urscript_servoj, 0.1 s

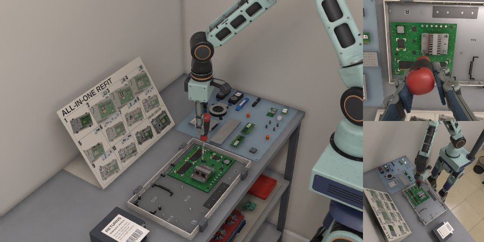R joints 20 33 41 109 -29 49 -160, 483 99 198, 1 -1 -100, -29 96 -1, 30. Torso joints 443. Base. Camera -136 1072 1077, 47 -65 -60, -83 -56 -3
servoj([0.3437, 0.5676, 0.7189, 1.8970, -0.5070, 0.8577, -2.7957])
rq_move(199)
set_torso([0.443])
set_base([0.000, 0.000, 0.0000])

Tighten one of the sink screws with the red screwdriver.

servoj([0.3328, 0.5822, 0.7047, 1.9095, -0.5237, 0.8313, -2.7800])
rq_move(216)
set_base([0.000, 0.000, 0.0001])
